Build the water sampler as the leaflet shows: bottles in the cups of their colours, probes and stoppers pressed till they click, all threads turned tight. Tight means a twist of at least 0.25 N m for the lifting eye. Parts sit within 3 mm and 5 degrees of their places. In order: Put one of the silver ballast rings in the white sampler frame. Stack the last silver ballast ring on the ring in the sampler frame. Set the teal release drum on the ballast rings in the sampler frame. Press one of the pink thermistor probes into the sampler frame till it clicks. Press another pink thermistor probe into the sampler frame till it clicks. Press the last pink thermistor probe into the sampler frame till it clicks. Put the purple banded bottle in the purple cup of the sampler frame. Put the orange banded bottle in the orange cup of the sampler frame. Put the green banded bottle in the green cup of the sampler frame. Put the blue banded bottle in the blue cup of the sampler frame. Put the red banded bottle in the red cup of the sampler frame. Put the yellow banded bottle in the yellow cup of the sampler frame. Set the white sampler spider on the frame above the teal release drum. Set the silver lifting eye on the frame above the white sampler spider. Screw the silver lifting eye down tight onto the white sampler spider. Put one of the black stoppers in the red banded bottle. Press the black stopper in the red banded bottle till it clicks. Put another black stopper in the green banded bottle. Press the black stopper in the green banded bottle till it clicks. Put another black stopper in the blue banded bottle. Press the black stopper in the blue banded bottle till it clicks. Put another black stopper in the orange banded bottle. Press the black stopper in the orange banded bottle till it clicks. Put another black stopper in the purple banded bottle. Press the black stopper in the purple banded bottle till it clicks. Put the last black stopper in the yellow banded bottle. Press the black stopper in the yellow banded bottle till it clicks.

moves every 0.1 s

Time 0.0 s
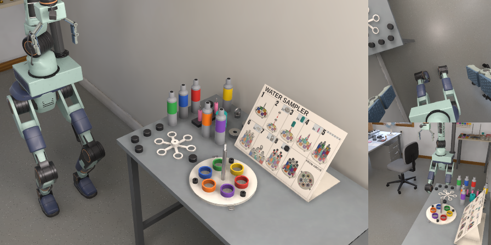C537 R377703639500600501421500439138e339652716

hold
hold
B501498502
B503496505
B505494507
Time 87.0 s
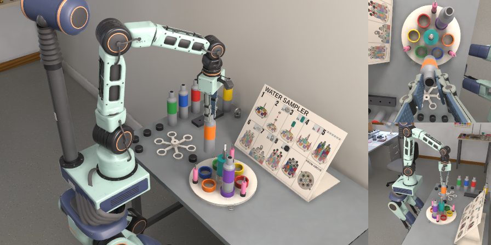C537 R523747590499600501451500413023e445651557

R499485451
R499492454
R500501459
R500513470
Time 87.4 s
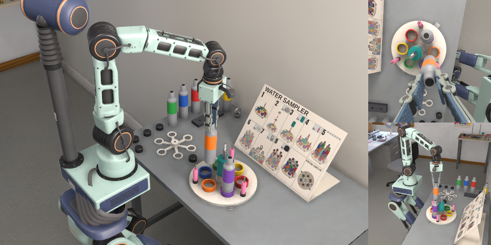C537 R523744571499600501451500413023e440650549

R500523482
R500532492
R500537498
R500533501500499500500
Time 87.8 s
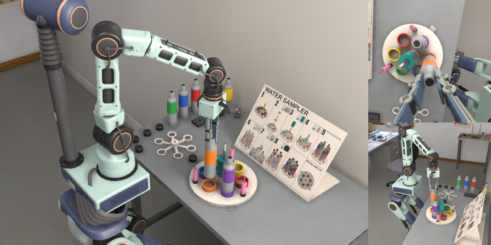C537 R523757565499600500451500413023e443650552

R500524501
R499512500
hold
hold
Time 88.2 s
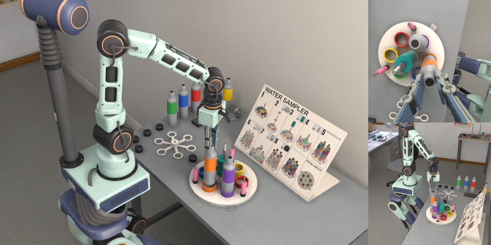C537 R522763565500600500452500412023e446651554

hold
R500503501
R500507501
R499509501
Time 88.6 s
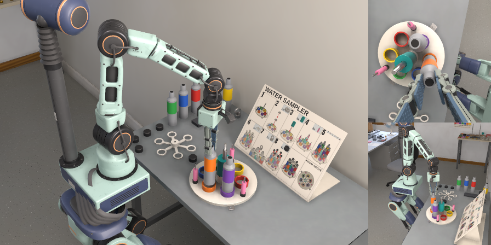C537 R522765566499600500452500412023e447651555

R499509500
R500510500
R500511500
R500511500
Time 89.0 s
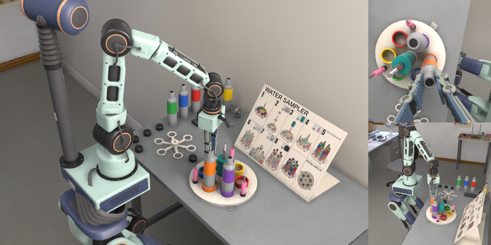C537 R522769566499600500452500412023e449651557

R500510500
hold
hold
R500500500
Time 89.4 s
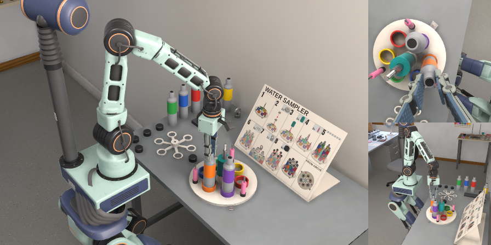C537 R522772566500600500452500412023e450651558

hold
R500500500500500500513
hold
hold
hold
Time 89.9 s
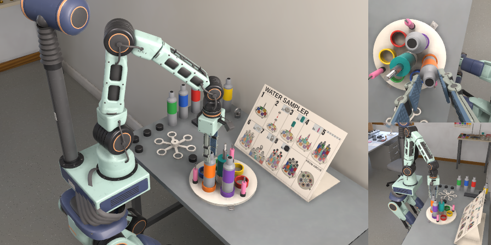C537 R522772566500600500452500412036e450651558

R500498500
R500489500
R500478500
R499472503
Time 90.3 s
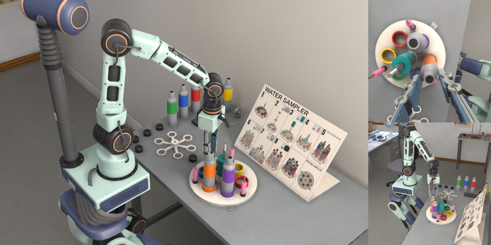C537 R522767566500600500452500412037e448651556

R497471507500500500512
R493477519
R489485532
R486493543
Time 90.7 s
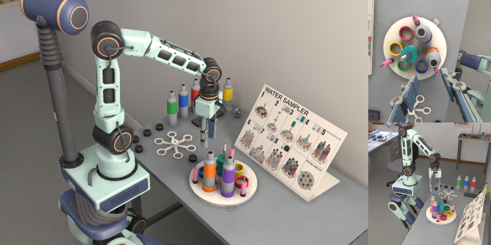C537 R519757574500600500452500412049e442650552

R484498549500501501500
R483500551
R483500552
R482500551
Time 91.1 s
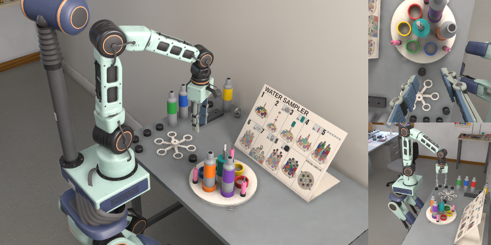C537 R512757595499600499451499413049e443650555

R482500551501501500500
R483500551
R483500551
R483500551
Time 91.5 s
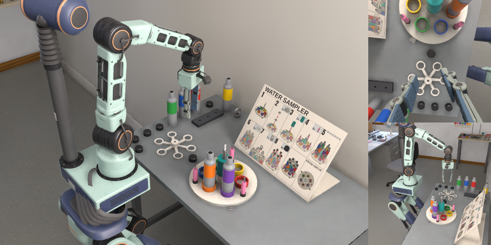C537 R504757618499600499451499413049e446651562

R483500550
R483500550501501500500
R483500551e504506529
R483500550
